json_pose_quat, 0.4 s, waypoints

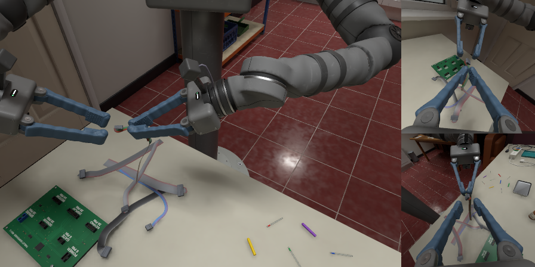R 586 -94 241, -27 82 -51, 95 31 -1, 29. L 564 -32 227, 18 -90 -40, -97 -23 8, 0. Camera 913 159 593, -69 -13 -71, -17 98 -1
{"right": {"position": [0.586, -0.094, 0.241], "rotation": [0.401, -0.514, -0.702, -0.288], "gripper": 0.029}, "left": {"position": [0.564, -0.032, 0.227], "rotation": [0.366, 0.667, -0.503, 0.410], "gripper": 0.000}}

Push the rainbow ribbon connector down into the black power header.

{"right": {"position": [0.584, -0.087, 0.241], "rotation": [0.241, -0.336, -0.791, -0.452], "gripper": 0.026}, "left": {"rotation": [0.366, 0.666, -0.503, 0.410]}}
